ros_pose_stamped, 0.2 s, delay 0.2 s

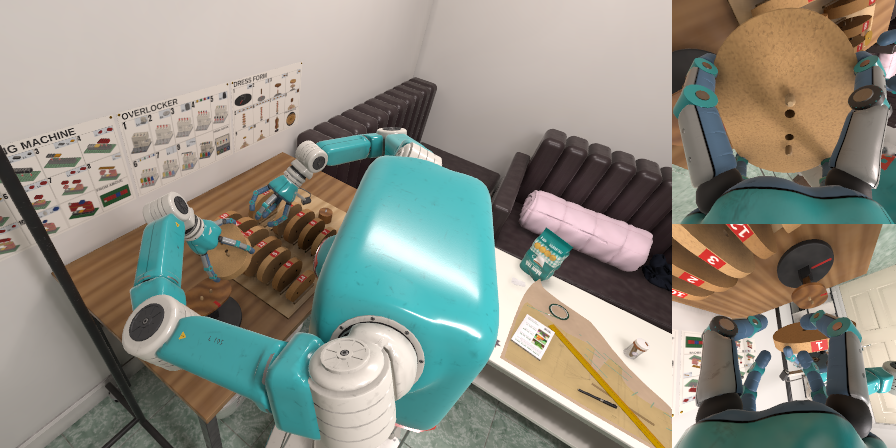R 394 -230 259, 42 56 -71, -8 80 59, 51, tips 0 -32 123, 32 0 123, 0 32 123, -32 0 123. L 433 -95 225, -31 -45 -83, 18 -89 42, 126, tips 0 80 118, 78 0 118, 0 -76 119, -79 0 118. Base. Camera 58 477 917, 13 -75 -65, -95 -28 13
right_pose: {position: {x: 0.3942, y: -0.2298, z: 0.2590}, orientation: {x: 0.029, y: 0.924, z: 0.312, w: 0.218}}
right_gripper: {position: 0.0511}
right_thumb: {thumb_x: 0.0000, thumb_y: -0.0323, thumb_z: 0.1226}
right_index: {index_x: 0.0322, index_y: 0.0000, index_z: 0.1232}
right_middle: {middle_x: 0.0000, middle_y: 0.0322, middle_z: 0.1229}
right_ring: {ring_x: -0.0317, ring_y: 0.0000, ring_z: 0.1229}
left_pose: {position: {x: 0.4334, y: -0.0951, z: 0.2253}, orientation: {x: 0.956, y: 0.054, z: -0.176, w: 0.227}}
left_gripper: {position: 0.1261}
left_thumb: {thumb_x: 0.0000, thumb_y: 0.0801, thumb_z: 0.1175}
left_index: {index_x: 0.0779, index_y: 0.0000, index_z: 0.1184}
left_middle: {middle_x: 0.0000, middle_y: -0.0761, middle_z: 0.1194}
left_ring: {ring_x: -0.0786, ring_y: 0.0000, ring_z: 0.1183}
base: {forward: 0.0000, left: 0.0000, turn_left: 0.000}

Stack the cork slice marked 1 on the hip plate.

right_pose: {position: {x: 0.4117, y: -0.2575, z: 0.2377}, orientation: {x: 0.154, y: 0.942, z: 0.244, w: 0.169}}
right_gripper: {position: 0.0512}
right_thumb: {thumb_x: 0.0000, thumb_y: -0.0326, thumb_z: 0.1226}
right_index: {index_x: 0.0323, index_y: 0.0000, index_z: 0.1231}
right_middle: {middle_x: 0.0000, middle_y: 0.0324, middle_z: 0.1229}
right_ring: {ring_x: -0.0324, ring_y: 0.0000, ring_z: 0.1228}
left_pose: {position: {x: 0.4400, y: -0.0784, z: 0.2156}, orientation: {x: 0.969, y: -0.084, z: -0.141, w: 0.183}}
left_thumb: {thumb_x: 0.0000, thumb_y: 0.0348, thumb_z: 0.1257}
left_index: {index_x: 0.0199, index_y: 0.0050, index_z: 0.1219}
left_middle: {middle_x: -0.0010, middle_y: -0.0190, middle_z: 0.1220}
left_ring: {ring_x: -0.0145, ring_y: 0.0050, ring_z: 0.1203}
